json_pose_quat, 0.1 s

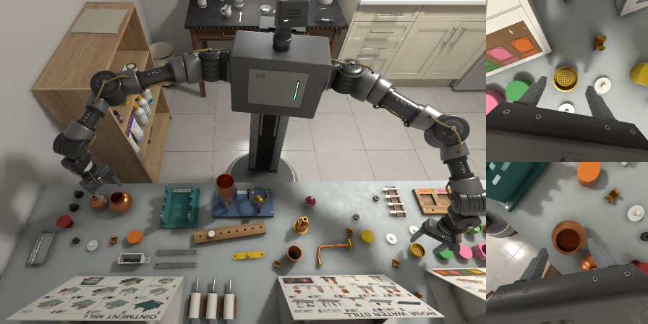R 502 -634 123, 11 23 -97, 91 -41 0, 76. L 553 649 69, 23 -11 -97, -43 -90 0, 76. Base. Camera 911 -42 1090, -54 -6 -84, -12 99 1
{"right": {"position": [0.502, -0.634, 0.123], "rotation": [0.070, -0.834, -0.537, -0.109], "gripper": 0.076}, "left": {"position": [0.553, 0.649, 0.069], "rotation": [0.029, 0.968, -0.217, 0.123], "gripper": 0.076}, "base": [0.000, 0.000, 0.000]}

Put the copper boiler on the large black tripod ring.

{"right": {"position": [0.501, -0.634, 0.123]}, "left": {"position": [0.555, 0.648, 0.061], "rotation": [0.028, 0.968, -0.213, 0.126]}}
